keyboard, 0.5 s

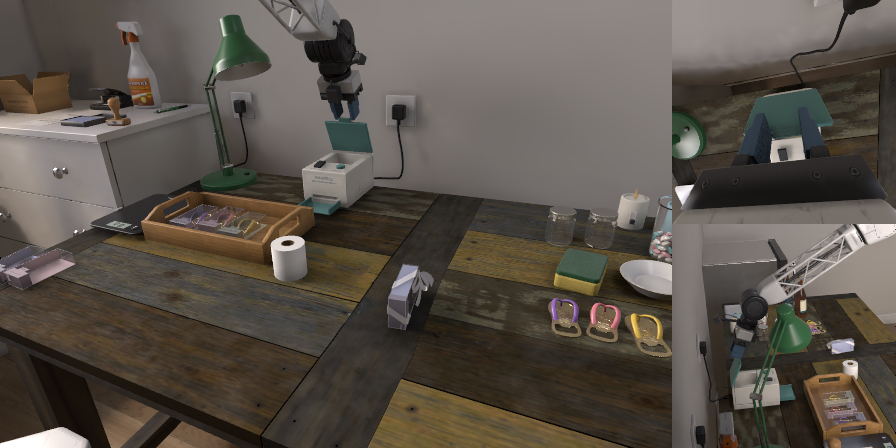R 15 217 1174, 17 92 34, 89 0 -45, 36. Camera 427, -2 41 91, 100 5 0

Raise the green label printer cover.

> d24 r3 w50 k6 j3 x12
